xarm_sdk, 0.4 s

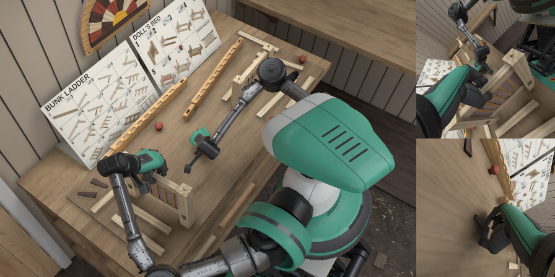R 482 -83 17, -11 -45 -89, 97 -23 0, 6, tips 18 31 107, 18 61 108, 6 43 67, -10 41 60, -21 41 54. L 453 210 224, 0 -5 -100, 18 98 -4, 12, tips 17 -33 124, 21 -61 126, 3 -57 125, -12 -54 122, -28 -54 109. Base. Camera -42 623 1320, 34 -47 -82, -81 -58 0
right.set_servo_cartesian([481.7, -82.8, 16.5, 180.0, 27.5, 76.7])
right.set_gripper_position(56)
right.move_thumb(17.8, 31.0, 106.7)
right.move_index(17.9, 61.1, 108.4)
right.move_middle(6.4, 43.5, 67.3)
right.move_ring(-9.7, 41.2, 60.2)
right.move_little(-21.2, 40.7, 54.2)
left.set_servo_cartesian([453.1, 209.6, 224.3, -177.4, 0.5, 169.9])
left.set_gripper_position(102)
left.move_thumb(16.9, -32.6, 123.6)
left.move_index(21.4, -61.3, 126.2)
left.move_middle(3.1, -57.1, 125.4)
left.move_ring(-12.3, -53.7, 121.6)
left.move_little(-27.9, -53.8, 109.1)
base.move(0.0, 0.0, 0.0)

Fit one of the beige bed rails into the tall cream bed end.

right.set_servo_cartesian([481.6, -83.1, 9.6, 179.8, 27.2, 76.6])
right.set_gripper_position(37)
right.move_thumb(17.0, 32.0, 105.8)
right.move_index(18.3, 58.0, 107.1)
right.move_middle(6.4, 43.5, 67.4)
right.move_ring(-9.7, 41.2, 60.3)
right.move_little(-20.9, 40.8, 54.2)
left.set_servo_cartesian([452.8, 209.4, 225.3, -177.5, 0.5, 169.9])
left.set_gripper_position(0)
left.move_thumb(16.7, -65.6, 108.0)
left.move_index(20.5, -45.9, 120.7)
left.move_middle(4.8, -47.1, 120.9)
left.move_ring(-11.5, -47.4, 119.4)
left.move_little(-27.8, -54.2, 109.1)
base.move(0.1, -0.1, 0.0)
